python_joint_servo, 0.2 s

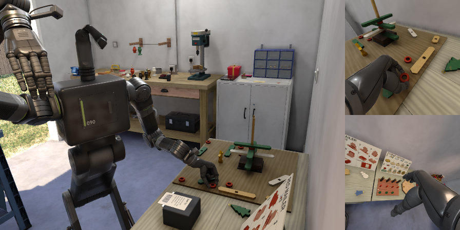R joints 123 45 -66 86 -95 111 -141, 438 -263 603, 0 0 -100, 100 0 0, 96, tips 15 -12 123, 21 106 124, 4 106 125, -13 107 122, -28 104 102. L joints -16 20 0 122 -21 -80 105, 355 382 24, 50 -3 -87, -7 -100 0, 16, tips 15 -24 124, 15 -66 125, 6 -43 74, -10 -40 66, -22 -39 59. Torso joints 355. Base. Camera 1117 -381 739, -77 55 -33, 60 80 -4
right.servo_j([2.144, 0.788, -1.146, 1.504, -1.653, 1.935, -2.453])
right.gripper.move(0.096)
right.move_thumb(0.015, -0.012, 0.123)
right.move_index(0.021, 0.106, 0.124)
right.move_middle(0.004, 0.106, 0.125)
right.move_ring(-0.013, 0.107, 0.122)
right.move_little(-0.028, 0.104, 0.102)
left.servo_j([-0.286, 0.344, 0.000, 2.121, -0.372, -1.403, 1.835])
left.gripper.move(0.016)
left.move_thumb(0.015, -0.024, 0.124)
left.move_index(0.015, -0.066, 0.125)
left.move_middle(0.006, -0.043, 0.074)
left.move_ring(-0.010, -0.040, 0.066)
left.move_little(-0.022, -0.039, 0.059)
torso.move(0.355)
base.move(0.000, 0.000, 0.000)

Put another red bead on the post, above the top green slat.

left.servo_j([-0.284, 0.346, 0.004, 2.131, -0.367, -1.413, 1.828])
left.gripper.move(0.000)
left.move_thumb(0.016, -0.036, 0.122)
left.move_index(0.017, -0.054, 0.122)
left.move_middle(0.006, -0.043, 0.071)
left.move_ring(-0.010, -0.040, 0.063)
left.move_little(-0.021, -0.039, 0.056)
